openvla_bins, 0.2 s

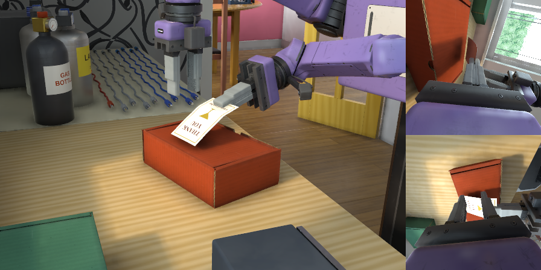R -36 -92 871, -1 93 36, 80 -21 56, 35. L 38 -59 866, -77 47 -44, -22 -84 -50, 0. Base. Camera 1119, 0 -93 -36

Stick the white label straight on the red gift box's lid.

133 149 115 127 127 130 11 130 136 132 128 128 128 0 128 128 128
